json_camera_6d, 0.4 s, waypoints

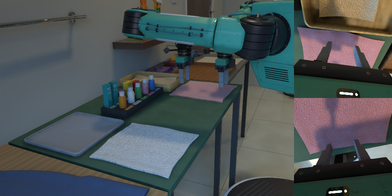R 352 -68 1260, 6 94 32, 54 -30 79, 56. L 188 -94 1365, 6 94 33, 53 -31 79, 56. Base. Camera 1173, -6 -94 -33
{"right": {"position": [0.352, -0.068, 1.260], "rotation": [-0.842, -0.129, 0.523, 0.536, -0.301, 0.789], "gripper": 0.056}, "left": {"position": [0.188, -0.094, 1.365], "rotation": [-0.844, -0.133, 0.520, 0.533, -0.311, 0.787], "gripper": 0.056}, "base": [0.000, 0.000, 0.000]}

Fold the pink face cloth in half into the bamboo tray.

{"right": {"position": [0.352, -0.058, 1.264], "rotation": [-0.838, -0.139, 0.528, 0.543, -0.308, 0.781], "gripper": 0.056}, "left": {"position": [0.189, -0.083, 1.369], "rotation": [-0.839, -0.135, 0.527, 0.541, -0.310, 0.782], "gripper": 0.056}, "base": [0.000, 0.000, 0.000]}
